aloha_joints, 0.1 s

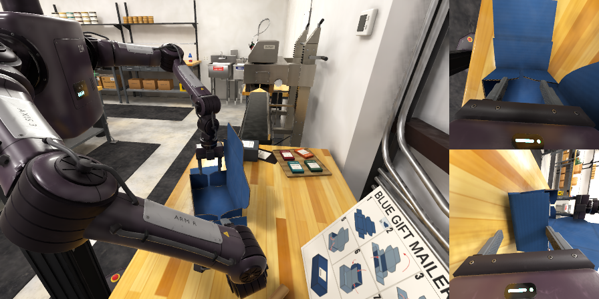R joints 57 46 -97 55 -41 57 103, 489 -222 71, -4 86 -51, -3 51 86, 92. L joints 86 25 -119 87 -59 -2 63, 478 120 90, 0 0 -100, 100 1 0, 69. Torso joints 925. Base. Camera 414 -659 596, 14 88 -46, 99 -16 0
[1.500, 0.428, -2.070, 1.511, -1.037, -0.039, 1.102, 0.63, 1.002, 0.808, -1.688, 0.964, -0.719, 0.995, 1.793, 0.83, 0.925, 0.000, 0.000, 0.000]

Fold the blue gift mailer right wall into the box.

[1.491, 0.424, -2.074, 1.500, -1.032, -0.035, 1.097, 0.63, 0.987, 0.790, -1.683, 0.939, -0.705, 1.022, 1.788, 0.83, 0.924, 0.000, 0.000, 0.000]
